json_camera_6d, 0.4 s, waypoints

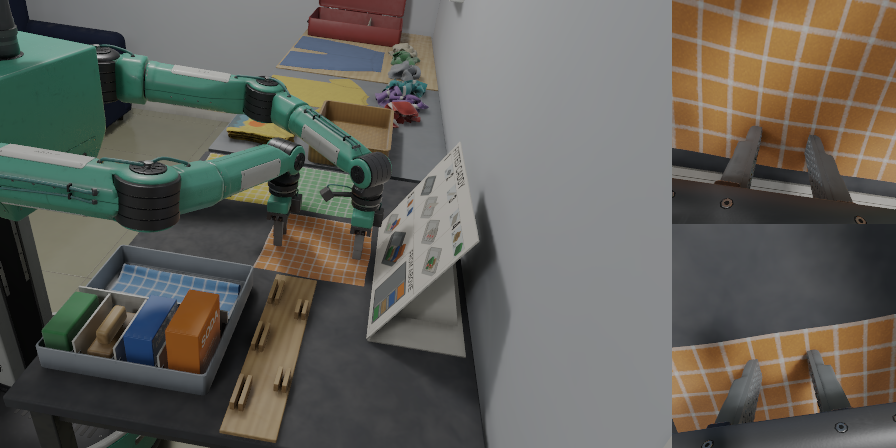R -135 26 1260, -10 84 53, 12 -52 85, 43. L 53 58 1247, -11 84 53, 13 -52 85, 41. Base. Camera 1523, 11 -84 -53
{"right": {"position": [-0.135, 0.026, 1.260], "rotation": [-0.988, -0.147, 0.046, 0.117, -0.520, 0.846], "gripper": 0.043}, "left": {"position": [0.053, 0.058, 1.247], "rotation": [-0.985, -0.163, 0.055, 0.133, -0.517, 0.846], "gripper": 0.041}, "base": [0.000, 0.000, 0.000]}

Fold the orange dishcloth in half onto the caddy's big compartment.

{"right": {"position": [-0.134, 0.029, 1.262], "rotation": [-0.988, -0.148, 0.046, 0.117, -0.519, 0.847], "gripper": 0.040}, "left": {"position": [0.052, 0.062, 1.249], "rotation": [-0.985, -0.165, 0.055, 0.133, -0.516, 0.846], "gripper": 0.038}, "base": [0.000, 0.000, 0.000]}
